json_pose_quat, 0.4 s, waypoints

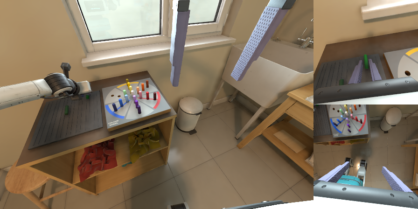R 342 -147 324, 0 0 -100, 0 -100 0, 128. L 695 305 41, 69 15 -71, 21 -98 0, 24. Base. Camera 150 -12 451, 70 -10 -71, -15 -99 0
{"right": {"position": [0.342, -0.147, 0.324], "rotation": [0.000, -1.000, 0.000, 0.000], "gripper": 0.128}, "left": {"position": [0.695, 0.305, 0.041], "rotation": [0.041, -0.919, -0.098, -0.380], "gripper": 0.024}, "base": [0.000, 0.000, 0.000]}

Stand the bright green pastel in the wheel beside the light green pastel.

{"left": {"position": [0.695, 0.305, 0.031], "rotation": [0.040, -0.918, -0.098, -0.381], "gripper": 0.010}}
